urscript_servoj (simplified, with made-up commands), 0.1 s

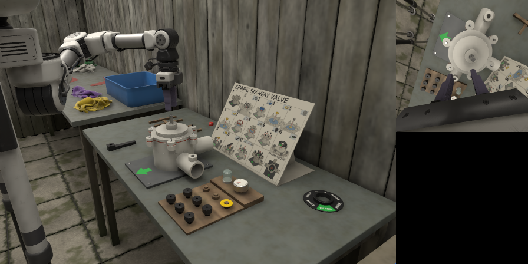R joints -57 104 78 121 72 92 -9, 633 -47 1015, 0 0 -100, 85 53 0, 40. Torso joints 637. Base. Camera 50 -892 1310, 60 72 -37, 76 -65 -3
servoj([-0.9862, 1.8205, 1.3661, 2.1195, 1.2539, 1.6073, -0.1562])
rq_move(162)
set_torso([0.637])
set_base([0.000, 0.000, 0.0000])

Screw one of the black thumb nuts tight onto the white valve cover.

servoj([-0.8915, 1.8334, 1.4079, 2.1954, 1.2671, 1.5437, -0.3606])
set_base([0.000, 0.000, -0.0001])
